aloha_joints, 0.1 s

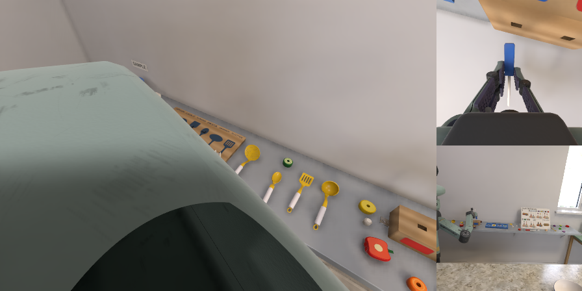R joints 93 65 -82 128 -130 42 8, 779 -132 132, 92 23 -31, -31 92 -24, 17. Torso joints 618. Base. Camera 202 67 551, 40 59 -70, 83 -56 0
[1.629, 1.135, -1.436, 2.240, -2.261, 0.738, 0.146, 0.14, 0.618, 0.000, 0.000, 0.000]

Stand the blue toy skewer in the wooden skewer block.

[1.653, 1.048, -1.432, 2.227, -2.259, 0.703, 0.194, 0.00, 0.618, 0.000, 0.000, 0.000]
